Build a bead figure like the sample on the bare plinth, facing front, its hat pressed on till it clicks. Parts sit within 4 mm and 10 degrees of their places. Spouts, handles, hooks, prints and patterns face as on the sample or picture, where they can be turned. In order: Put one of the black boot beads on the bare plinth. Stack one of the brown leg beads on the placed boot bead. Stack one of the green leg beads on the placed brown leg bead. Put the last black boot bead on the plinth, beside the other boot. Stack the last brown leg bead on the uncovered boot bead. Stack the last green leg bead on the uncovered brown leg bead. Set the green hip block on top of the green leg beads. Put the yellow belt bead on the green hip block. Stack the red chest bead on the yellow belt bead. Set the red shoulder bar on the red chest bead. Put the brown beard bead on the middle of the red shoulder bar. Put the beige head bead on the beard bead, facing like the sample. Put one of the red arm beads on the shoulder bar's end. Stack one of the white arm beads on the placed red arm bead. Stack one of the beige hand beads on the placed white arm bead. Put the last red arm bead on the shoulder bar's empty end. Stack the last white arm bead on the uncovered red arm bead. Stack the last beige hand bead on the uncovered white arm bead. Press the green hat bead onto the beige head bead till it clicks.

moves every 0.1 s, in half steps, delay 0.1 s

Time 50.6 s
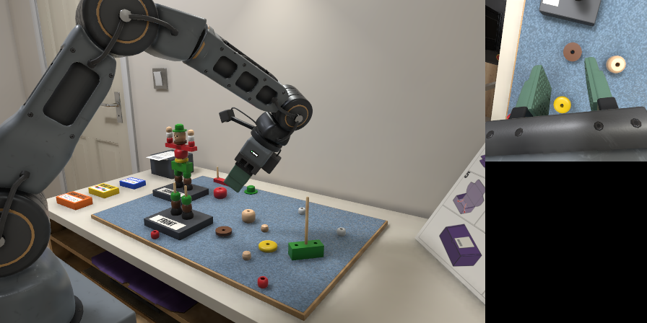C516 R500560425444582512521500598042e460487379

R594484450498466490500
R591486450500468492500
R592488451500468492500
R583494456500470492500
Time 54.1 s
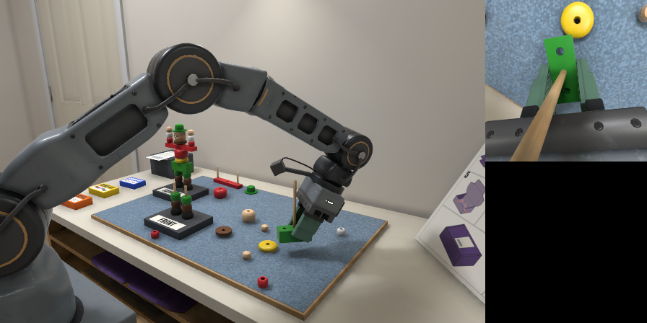C516 R522581413454589497495500600026e474500381

R415458547500532503500
R417460547500532500500
R417462547500532500500
R415464547501532501500
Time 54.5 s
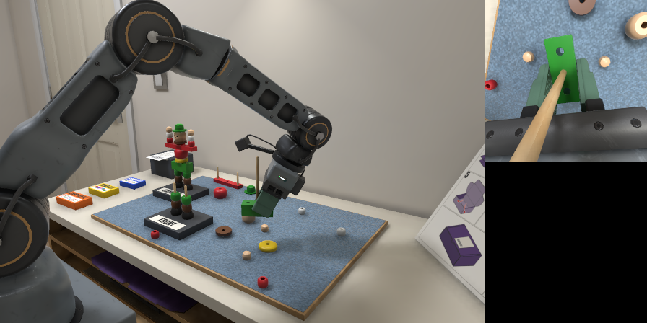C516 R504572423454588508519500598026e460488380

R416466545501532501500
R415468547500532500500
R416470548500532500500
R416474548501532501500
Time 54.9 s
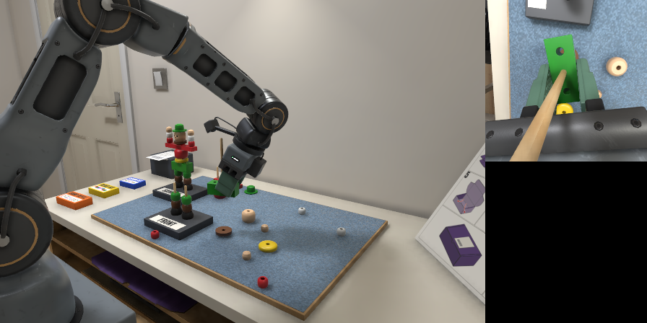C516 R482564435458588521545500589026e446479377

R424484542501530501500
R435494536501526501500
R456504525500516500500
R478510512500508500500
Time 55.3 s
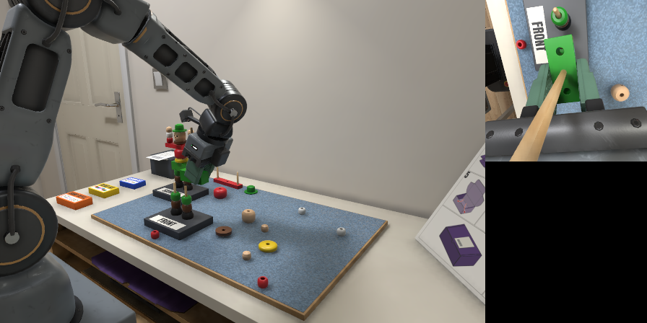C516 R469562442462588528560500580026e437476375

R492508506
R499502501
hold
hold
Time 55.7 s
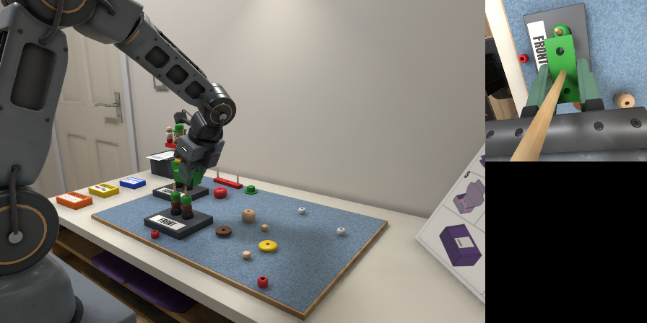C516 R467564443463588529562500579026e437476375

R489502506
R476502511500502500500
R476502511
R482504508
